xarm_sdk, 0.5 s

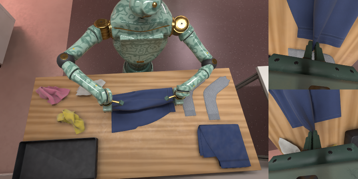R 532 -223 161, 0 0 -100, 100 1 0, 3. L 491 220 81, -1 0 -100, -100 -1 1, 9. Base. Camera 790 -78 1108, -36 2 -93, 5 100 0
right.set_servo_cartesian([531.6, -223.5, 160.6, -179.9, 0.2, 90.3])
right.set_gripper_position(21)
left.set_servo_cartesian([491.4, 219.6, 80.5, 179.5, 0.1, -89.3])
left.set_gripper_position(66)
base.move(0.0, 0.0, 0.0)

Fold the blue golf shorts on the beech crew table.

right.set_servo_cartesian([586.5, -223.4, 90.8, -180.5, 0.2, 90.4])
right.set_gripper_position(0)
left.set_servo_cartesian([507.7, 221.0, 54.5, 179.7, 0.1, -89.2])
left.set_gripper_position(56)
